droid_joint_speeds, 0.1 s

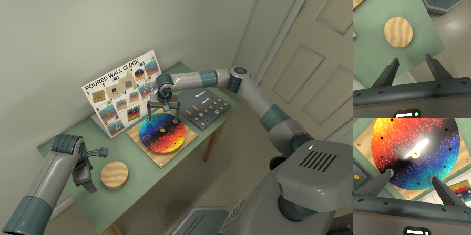R joints 81 32 -83 92 -97 92 -73, 647 -164 47, 0 0 -100, 73 68 0, 124. L joints 106 49 -102 106 -80 87 -61, 584 286 155, 0 0 -100, -90 44 0, 80. Torso joints 650. Base. Camera 199 318 980, 35 -47 -81, -73 -68 8

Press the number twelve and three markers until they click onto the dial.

[0.24, 0.10, 0.11, 0.20, 0.20, 0.24, -0.04, 0.03, 0.03, 0.04, 0.01, 0.08, 0.00, 0.00, 0.04, 0.37, 0.002, 0.000, 0.000, 0.00]
